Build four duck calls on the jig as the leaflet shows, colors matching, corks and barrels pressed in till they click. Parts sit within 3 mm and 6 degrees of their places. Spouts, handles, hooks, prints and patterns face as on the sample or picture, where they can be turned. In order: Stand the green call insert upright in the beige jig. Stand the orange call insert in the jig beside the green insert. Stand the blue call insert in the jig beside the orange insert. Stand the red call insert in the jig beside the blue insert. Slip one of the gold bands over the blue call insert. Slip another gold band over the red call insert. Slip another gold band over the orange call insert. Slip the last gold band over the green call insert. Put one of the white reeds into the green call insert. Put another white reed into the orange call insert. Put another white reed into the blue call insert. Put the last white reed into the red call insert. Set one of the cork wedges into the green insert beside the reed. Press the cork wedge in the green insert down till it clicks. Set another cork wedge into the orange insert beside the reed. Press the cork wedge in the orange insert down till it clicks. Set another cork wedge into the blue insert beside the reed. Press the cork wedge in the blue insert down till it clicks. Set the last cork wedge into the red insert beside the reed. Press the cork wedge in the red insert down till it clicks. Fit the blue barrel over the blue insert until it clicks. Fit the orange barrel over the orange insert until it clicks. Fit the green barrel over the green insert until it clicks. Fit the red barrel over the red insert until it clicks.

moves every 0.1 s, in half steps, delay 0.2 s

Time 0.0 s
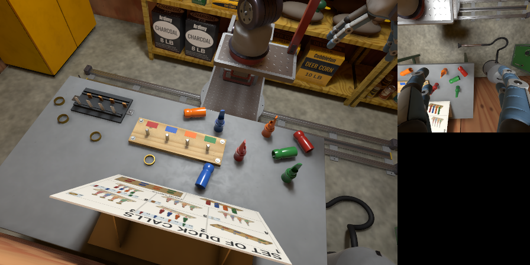C558 R612598382499600500597501475126t518426647i518574647m482574647r482426647e565519463

hold
R497500494t500502501i500497501m500497501r500503501
R494500487t500509503i500486504m500486504r500514504
R490506477t500503500i500497500m500497500r500503500
R485514471t500506502i500491503m500491503r500509503
R483520466t500516503i500476503m500476503r500524503
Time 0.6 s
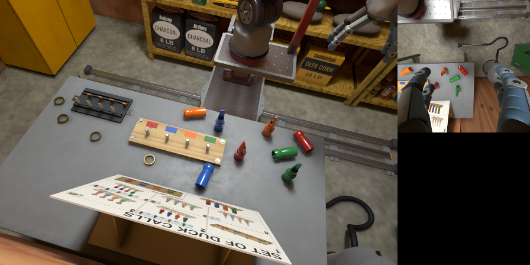C558 R611598380500600500597501475119t518431649i518566649m482566649r482434649e566519462

R485522468t500499499i500502498m500502498r500498498
R485522468t500497497i500507496m500507496r500493496
R485522468t500496497i500508497m500508497r500492497
R485524468t500514501i500482501m500482501r500518501
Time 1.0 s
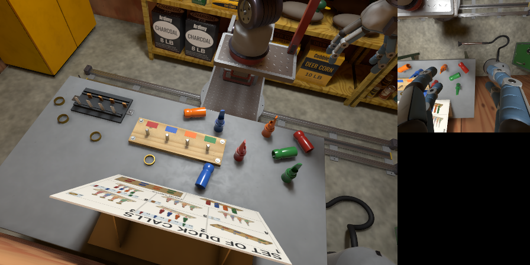C558 R608602373500600501597501475104t518437649i518557650m482557650r482443650e568519457

R485526468t500501499i500502499m500502499r500498499
R483524466t500501499i500504498m500504498r500496498
R483524466t500498499i500507498m500507498r500493498
R483526466t500512501i500483501m500483501r500517501
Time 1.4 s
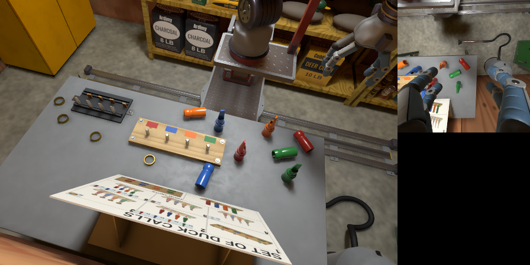C558 R604607366500600501597500475100t518441648i518557649m482557649r482443649e569520452

R486526467t500501499i500501499m500501499r500499499
R485526468t500501499i500501499m500501499r500499499
R485526468t500500499i500503498m500503498r500497498
R485526468i500498499m500498499r500502499
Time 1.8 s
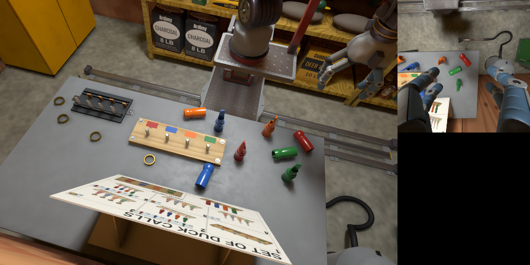C558 R601613359500600501597500475094t518445647i518555648m482555648r482445648e571521445

R485526468t500504500i500496500m500496500r500504500
R483526466t500504500i500495500m500495500r500505500
R483526466i500495500m500495500r500505500
R485526468i500495500m500495500r500505500
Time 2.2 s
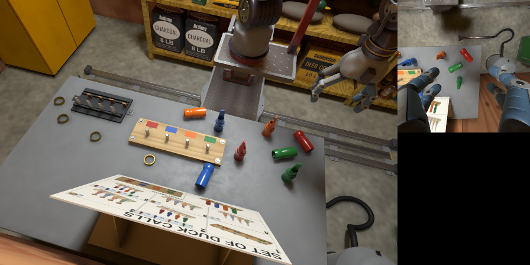C558 R598618352500600501597500475091t518447647i518554647m482554647r482446647e572523439

R485526468t500502500i500495500m500495500r500505500
R483526466t500505500i500495500m500495500r500505500
R483528466t500503500i500495500m500495500r500505500
R485528468t500505500i500495500m500495500r500505500
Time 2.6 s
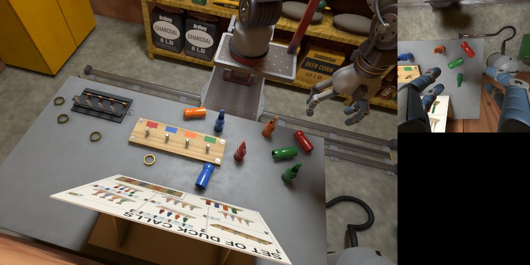C558 R594624345500600501597500475082t518450647i518548647m482548647r482452647e573525431

R485526468t500502500i500495500m500495500r500505500
R485526468t500505500i500495500m500495500r500505500
R485528468t500503500i500495500m500495500r500505500
R485528468t500504500i500495500m500495500r500505500
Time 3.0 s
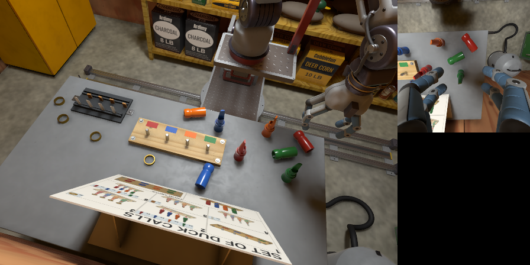C558 R591630338500600501597500475071t518455647i518542647m482542647r482458647e573528424

R483526466497500500500t500505500i500495500m500495500r500505500
R483528466t500505500i500495500m500495500r500505500
R485528468t500505500i500496500m500496500r500504500
R486530467t500505500i500495500m500495500r500505500
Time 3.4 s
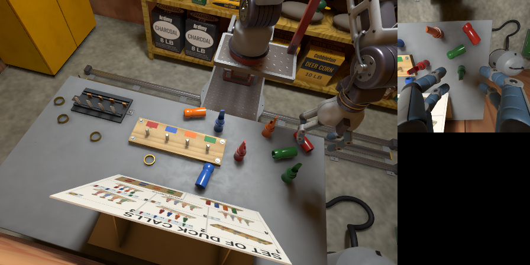C558 R587635331500600500597500475060t518461647i518537647m482537647r482463647e572531417

R485528468t500505500i500496500m500496500r500504500
R483530466t500505500i500495500m500495500r500505500
R485530468t500505500i500496500m500496500r500504500
R486530469t500505500i500496500m500496500r500504500
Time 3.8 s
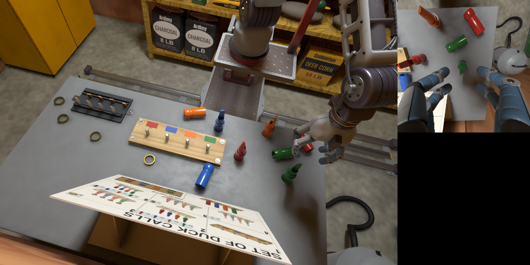C558 R584642324500600500597500475049t518467647i518532647m482532647r482468647e572535410

R487528477t500511497i500485496m500485496r500515496
R492520485t500521493i500470489m500470489r500530489
R497508494t500504499i500495499m500495499r500505499
Rt500492503i500511504m500511504r500489504
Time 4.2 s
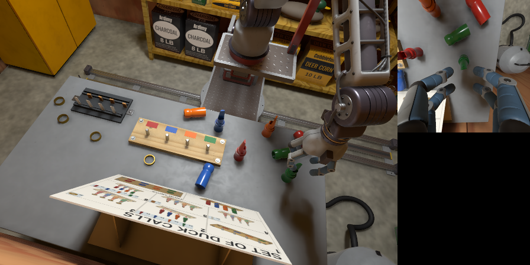C558 R581648319500600500597500475028t518477645i518521645m482521645r482479645e571540403

hold
hold
hold
hold
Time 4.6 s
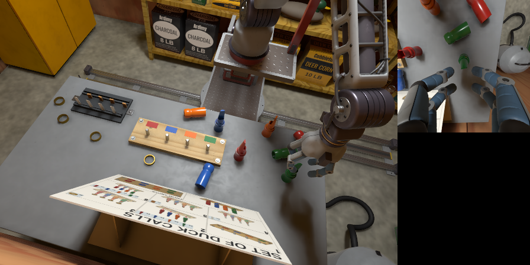C558 R581648318500600500597500475034t518474647i518524647m482524647r482476647e571540402

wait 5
R500512497
R502526496
R502546496
R500558497
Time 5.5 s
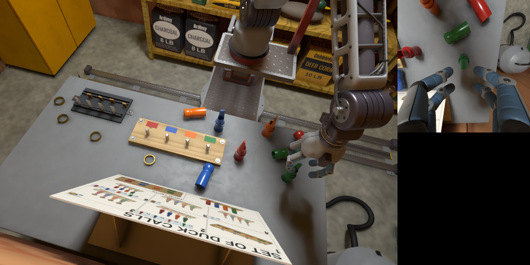C558 R581650318500600500597500475037t518473647i518526647m482526647r482474647e571541402

R500566497
R499558499500500500500
R500544500
R500526500
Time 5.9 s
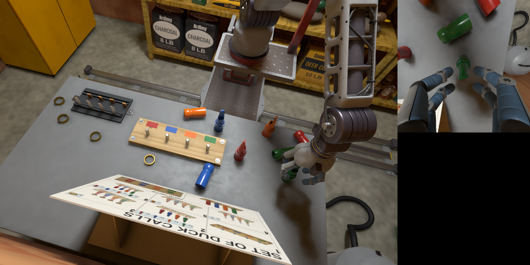C558 R581662318500600500597500475037t518473647i518526647m482526647r482474647e572545397

R500512500
R500504500
hold
Rt500502500i500498500m500498500r500502500
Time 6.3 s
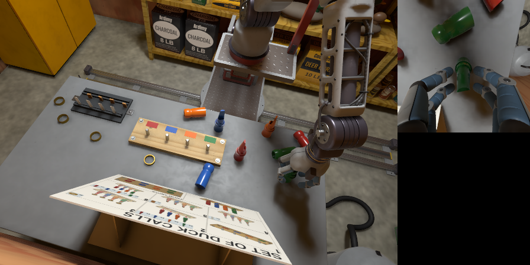C558 R581667318500600500597500475037t518473647i518526647m482526647r482474647e572547394

Rt500506500i500494500m500494500r500506500
hold
Rt500502499i500498499m500498499r500502499
Rt500504499i500494498m500494498r500506498
Rt500505499i500494498m500494498r500506498
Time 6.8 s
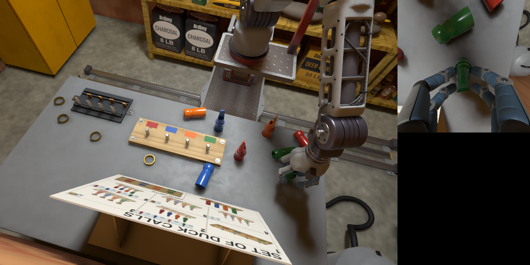C558 R581667318500600500597500475027t518478647i518521647m482521647r482479647e572547394

Rt500504499
hold
Rt500503499i500495499
hold
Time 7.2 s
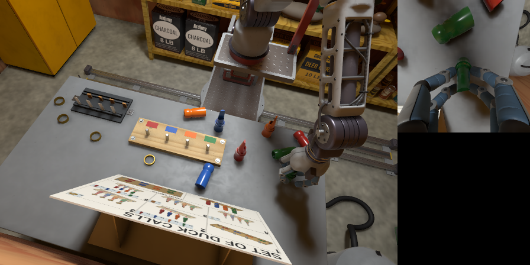C558 R581667318500600500597500475024t518480646i518520646m482516645r482484645e572547394

hold
R500484500500502500500
R496464501500508500500
R480442502500528500500m500499500r500501500
R464432502500552500500i500498500m500500501r500500501
R449440503500578500500t500501500i500499500m500501501r500499501
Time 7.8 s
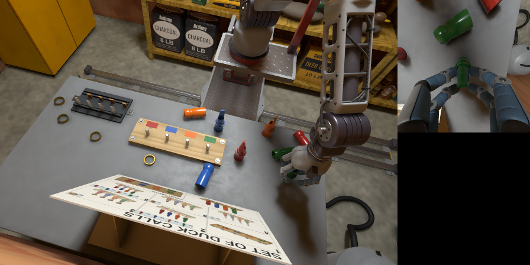C558 R581664318500600500596500472020t518482646i518517646m482515645r482485645e572546395

R437462505501594499500
R432482505501602499500i500499500
R432492507500606500500
R431498510501606501500m500501500r500499500
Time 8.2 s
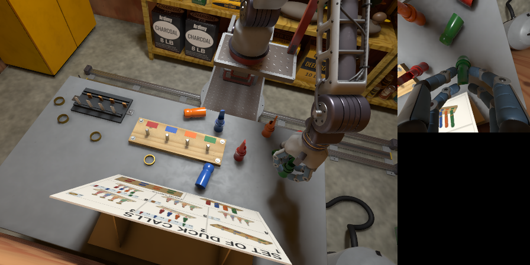C558 R571652318500600500570500428020t518481646i518517646m482516646r482484646e567541401

R431498516501604501500i500499500
R434500522500604500500
R433500527500606500500
R434500535500606500500
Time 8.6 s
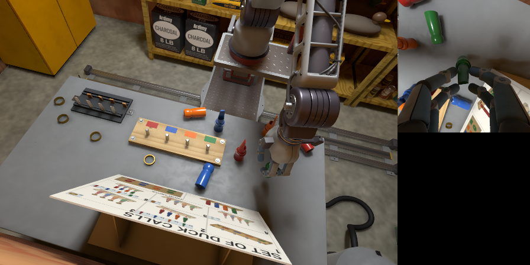C558 R556651321500600501500501400020t518482646i518518646m482516646r482484646e561540402

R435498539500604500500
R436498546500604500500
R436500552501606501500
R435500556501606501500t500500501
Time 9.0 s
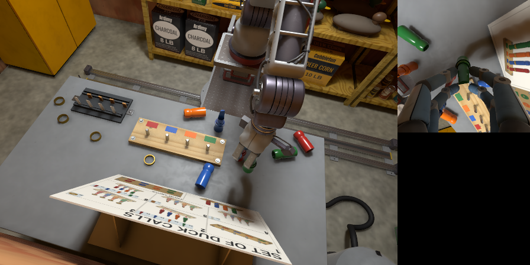C558 R543651328500600500431500428020t518482646i518518647m482517646r482483646e555537407

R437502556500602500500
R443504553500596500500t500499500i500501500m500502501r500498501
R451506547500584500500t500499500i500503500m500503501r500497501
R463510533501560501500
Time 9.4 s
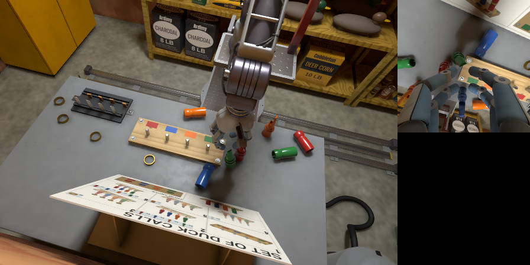C558 R529651339500600501400500496020t518482647i518517646m482517646r482483646e549533414

R478512520501536501500t500499500
R491508508500516500500
hold
hold
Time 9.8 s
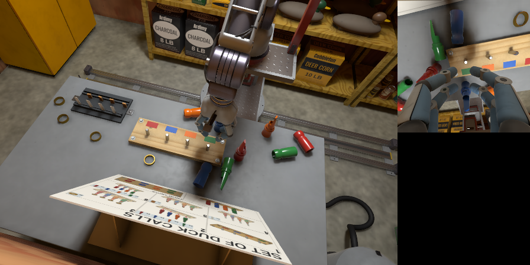C558 R521653347500600501409500541023t518481647i518520646m482519647r482481647e546532417

R500500500501500501500
hold
hold
hold
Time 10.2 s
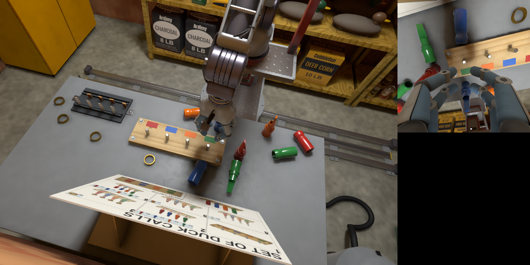C558 R520653347500600501410500544024t518480647i518520646m482519647r482481647e546532418

hold
hold
hold
hold
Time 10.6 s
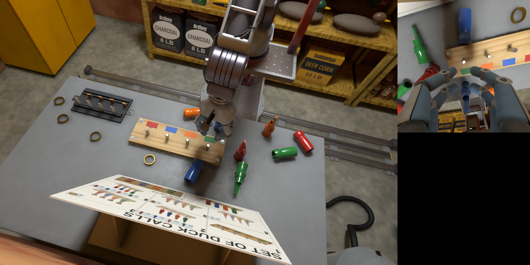C558 R520653347500600501410500544024t518480647i518520646m482519647r482481647e546532418

hold
hold
hold
hold
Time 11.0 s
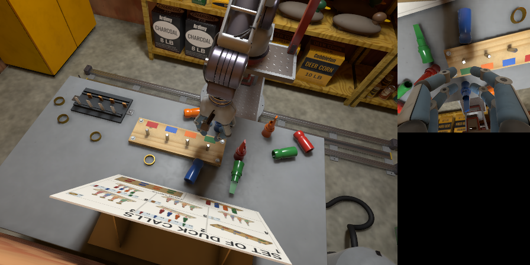C558 R520653347500600501410500543024t518480647i518520646m482519647r482481647e546532418

hold
hold
hold
hold
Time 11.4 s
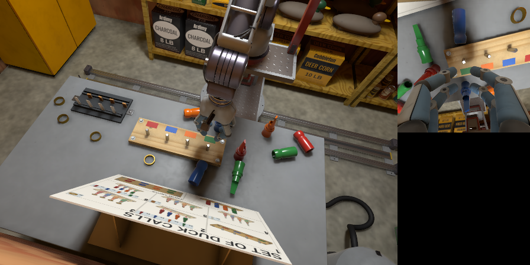C558 R520653347500600501410500543024t518480647i518520646m482519647r482481647e546532418

hold
hold
hold
hold
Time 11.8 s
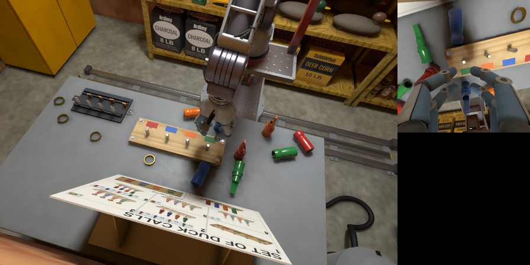C558 R520653347500600501410500543024t518480647i518520646m482519647r482481647e546532418

hold
hold
hold
R505494493502498496500m500501500r500499500
R512490484506496492500t500498500i500502500m500502500r500498500
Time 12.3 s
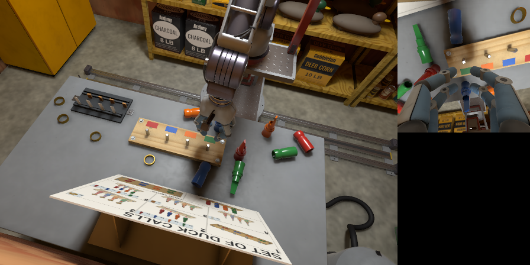C558 R520653347500600501410500543024t518480647i518520646m482519647r482481647e546532418

R526498466517490483500m500502500r500498500
R541512450526486472500
R552528432532482461500t500497500i500503500m500503500r500497500
R558536424532480455500t500499500i500502500m500502500r500498500
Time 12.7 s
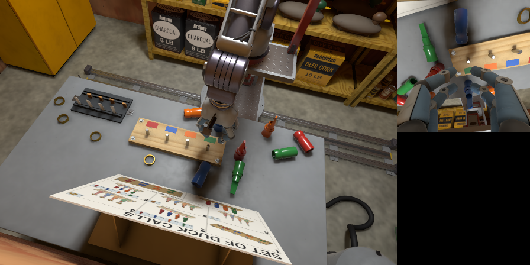C558 R524652344506600507409503540027t518479647i518521646m482521647r482479647e545535413

R556542428528482456500t500497500i500503500m500504500r500496500
R547536442523486463500t500499500i500501500m500502500r500498500
R530530462517490474500t500497500i500502500m500502500r500497500
R517524480509494484500
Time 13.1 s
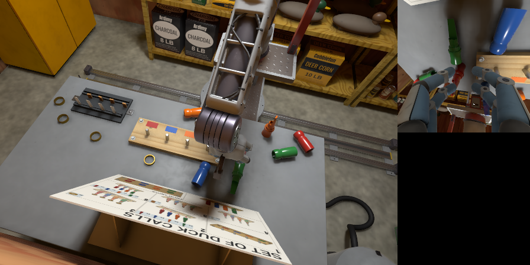C558 R536658330532590531408522531031t518477647i518524647m482523647r482477647e540555390

R506512492t500499500m500501500r500499500
Ri500501500
R500500500
hold
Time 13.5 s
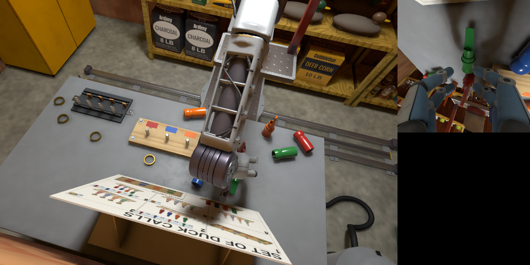C558 R540663324542582540410532528036t518474647i518525647m482525647r482474647e538567380

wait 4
R500510497
R499520496
R499532496500502500500
R500538497
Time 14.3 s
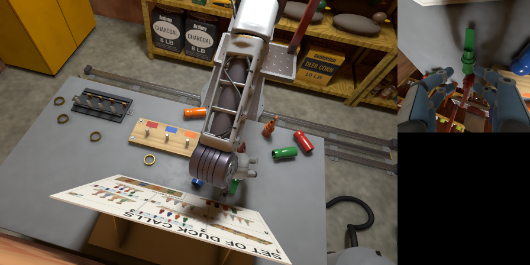C558 R540664324542582539410532528036t518474647i518526647m482526647r482474647e538568380

R499536499
R500524500
hold
hold
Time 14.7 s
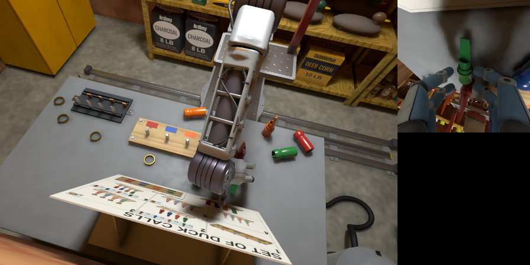C558 R540671324542582539410532529036t518474647i518526647m482526647r482474647e537572378

R500500500
Rt500504500i500497500m500496500r500504500
Rt500505500i500495500m500495500r500505500
Rt500505500i500495500m500495500r500505500
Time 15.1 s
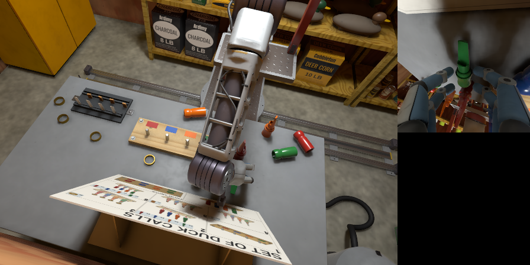C558 R540672324542582539410532529036t518474647i518526647m482526647r482474647e537572378

Rt500501500i500498500m500499500r500502500
Rt500504499i500494498m500494498r500506498
Rt500508498i500489497m500489497r500511497
Rt500510496i500486495m500486495r500514495
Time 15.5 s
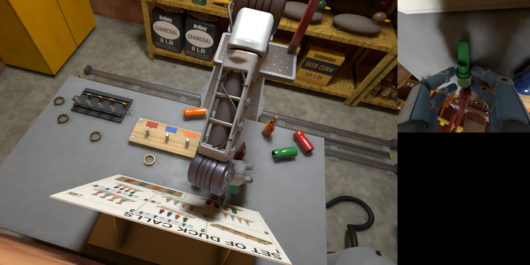C558 R540672324542582539410532529027t518479647i518521647m482521647r482479647e537572377

Rt500508497i500489496m500491497r500509497
Rt500506498i500493498m500499500r500501500
hold
Rt500502500i500498500m500505502r500494502
